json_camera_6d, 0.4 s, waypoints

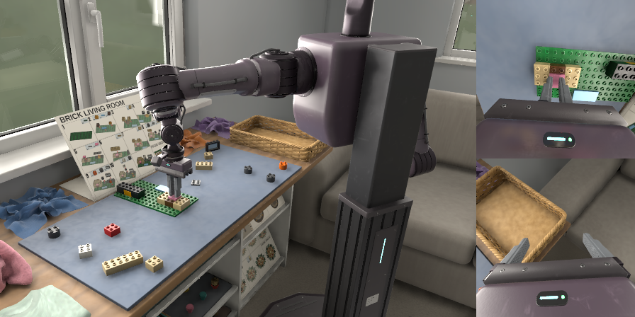R 402 -156 1668, -15 40 90, 98 -6 19, 110. L -203 109 1279, -3 91 41, -87 -22 44, 12. Base. Camera 683, 3 -91 -41
{"right": {"position": [0.402, -0.156, 1.668], "rotation": [-0.131, -0.912, 0.388, 0.981, -0.062, 0.187], "gripper": 0.110}, "left": {"position": [-0.203, 0.109, 1.279], "rotation": [-0.495, 0.340, -0.799, -0.868, -0.222, 0.444], "gripper": 0.012}, "base": [0.000, 0.000, 0.000]}

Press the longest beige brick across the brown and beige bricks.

{"right": {"position": [0.402, -0.157, 1.667], "rotation": [-0.130, -0.912, 0.388, 0.980, -0.060, 0.187], "gripper": 0.110}, "left": {"position": [-0.240, 0.111, 1.136], "rotation": [-0.652, 0.297, -0.698, -0.758, -0.282, 0.589], "gripper": 0.049}, "base": [0.000, 0.000, 0.000]}
